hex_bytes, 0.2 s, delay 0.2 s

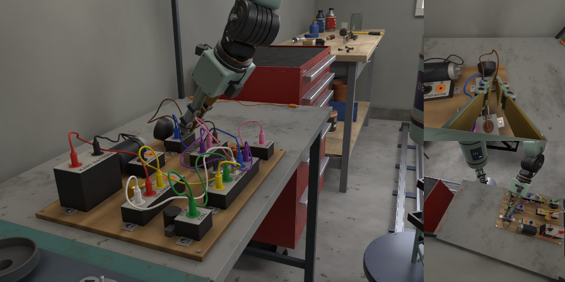R -77 319 1008, -48 77 42, 65 -1 76, 11. Base. Camera 397, -2 34 94, 100 5 0

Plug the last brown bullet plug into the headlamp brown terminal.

7E7801821800800800FF4800800800
